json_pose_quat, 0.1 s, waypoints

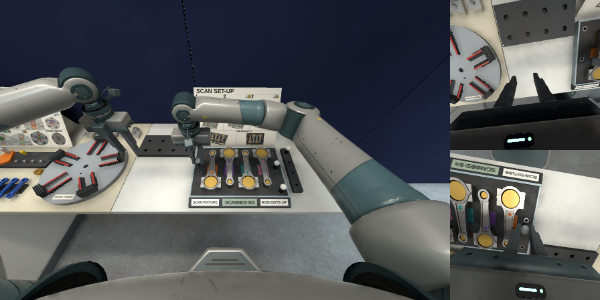R 505 117 87, 0 -1 -100, 0 100 -1, 23. L 504 374 153, 0 0 -100, 0 -100 0, 46. Base. Head 0 50. Camera 133 4 602, 64 0 -77, 0 -100 0
{"right": {"position": [0.505, 0.117, 0.087], "rotation": [0.002, 0.001, -1.000, 0.005], "gripper": 0.023}, "left": {"position": [0.504, 0.374, 0.153], "rotation": [0.000, 1.000, 0.000, 0.000], "gripper": 0.046}, "base": [0.000, 0.000, 0.000], "head": [0.001, 0.871]}

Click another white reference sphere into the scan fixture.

{"right": {"position": [0.504, 0.121, 0.064], "rotation": [0.002, 0.005, -1.000, 0.002], "gripper": 0.000}, "left": {"position": [0.504, 0.373, 0.153], "rotation": [0.000, 1.000, -0.002, 0.002]}, "head": [-0.001, 0.872]}
